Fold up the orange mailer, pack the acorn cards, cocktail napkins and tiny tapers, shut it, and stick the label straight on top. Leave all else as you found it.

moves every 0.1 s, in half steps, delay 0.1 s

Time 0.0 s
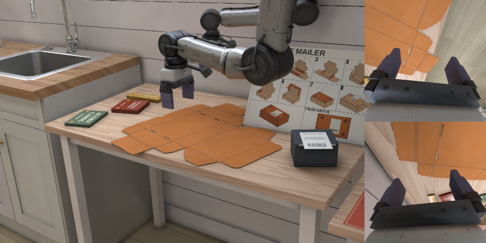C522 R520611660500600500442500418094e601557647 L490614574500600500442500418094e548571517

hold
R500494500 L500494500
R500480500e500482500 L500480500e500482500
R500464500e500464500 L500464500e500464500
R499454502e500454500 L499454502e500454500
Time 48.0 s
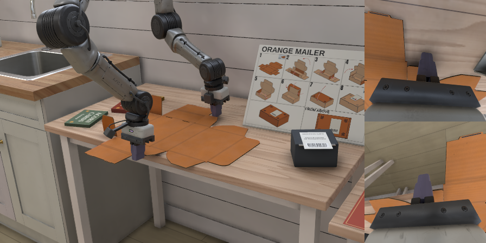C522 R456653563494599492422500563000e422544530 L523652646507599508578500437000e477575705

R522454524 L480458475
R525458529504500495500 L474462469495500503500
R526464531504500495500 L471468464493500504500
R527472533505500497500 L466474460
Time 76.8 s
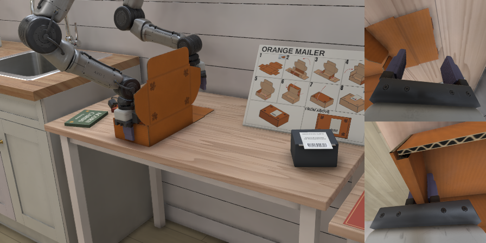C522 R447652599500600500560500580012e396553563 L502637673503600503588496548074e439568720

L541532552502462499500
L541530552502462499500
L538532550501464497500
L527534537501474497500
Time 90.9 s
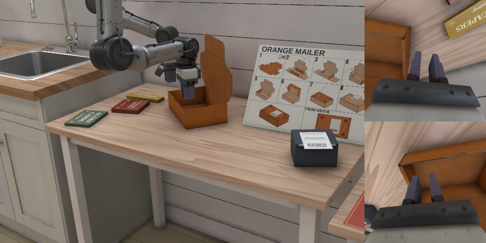C522 R496630634500600500471500596020e443573573 L478630692500600500471500596020e410550722

hold
B500500503
B500500510
B499500521
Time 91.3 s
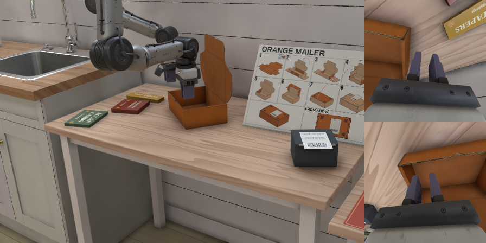C522 R496630635500600500470500595020e443573573 L478630692500600500470500595020e410550722

B498500534
B498501545
B498502555
B497501563
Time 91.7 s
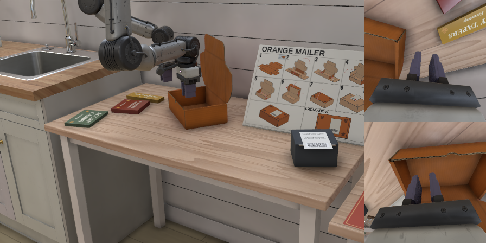C522 R498630641500600500458500591020e453573574 L472630695500600500458500591020e401550717

B497501570
B497502576
B497503579
L501500502 B497503581
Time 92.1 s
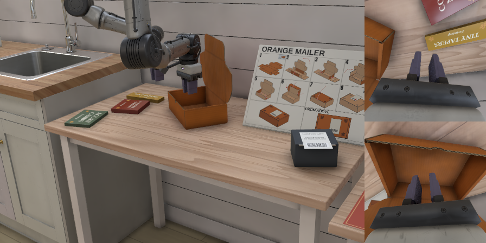C522 R499630651500600500442500581020e465573575 L463630699500600500442500581020e391550709

B497502581
B497502580
B498503577
B498503571
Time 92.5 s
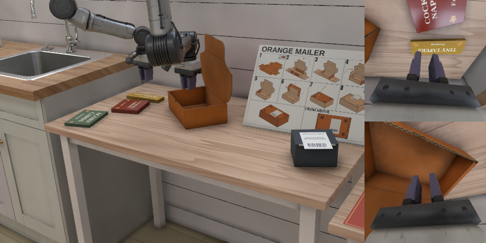C522 R497630663500600500425500566020e482573582 L451630702500600500425500566020e379550695

B498502564
B499502556
B499502547
B499502536
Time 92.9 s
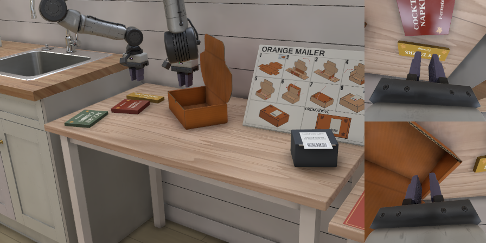C522 R494630673500600500414500551020e494573591 L442630703500600500414500551020e372550682

B500501525
B500500513
hold
hold
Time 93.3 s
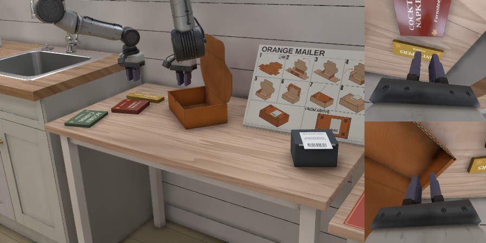C522 R493630676500600500411500545020e499573595 L439630703500600500411500545020e370550676

hold
hold
hold
R478500490500512500480 L496500509500512500480
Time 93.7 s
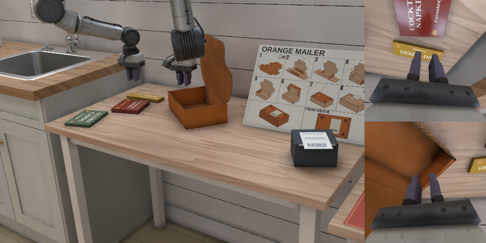C522 R493630676500600500411500545020e499573595 L439630703500600500411500546020e370550676

R457500481500526500500 L493500519500526500500
R440500475500534500500 L490498524500534500500
R438498474500536500500 L492498523500536500500
R436492476500536500500 L497492520500536500500
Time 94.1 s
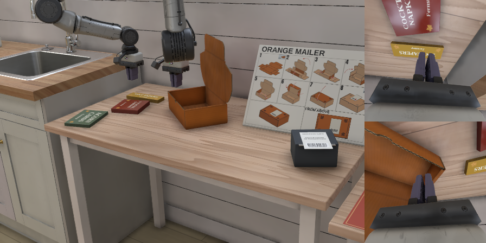C522 R483630672500600500421500561000e492573592 L437630707500600500421500561001e367550682

R433486479500536500500 L497486520500536500500
R432478483500536500500 L496478517500536500500
R434472485500536500500 L497474514500536500500
R434470485498536500500e434486485 L498470510500536500500
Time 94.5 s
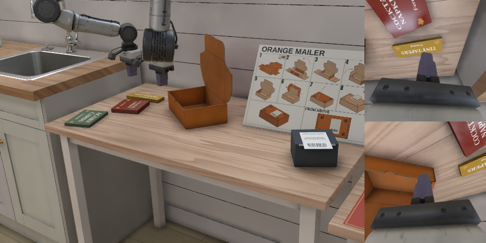C522 R468625667500600500442499582000e473570586 L437626711500600500442500582000e361551696

R433470489498536500500e435484490 L498470508500536500500
R432472493500536500500 L498472508500536500500
R431474495500536500500 L499474504500536500500
R431480495500536500500 L498480501500536500500
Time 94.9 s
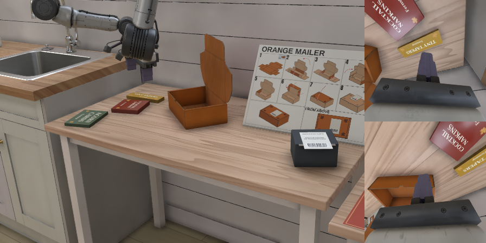C522 R454619665500600500466500594000e459566584 L436620712500600501466500594000e358549706

R433486497500536500500 L498486500500536500500
R434496500500536500500 L497498497500536502500
R435508502500536500500 L495508495500536500500
R436522507500536500500e451478514 L496522493500536500500
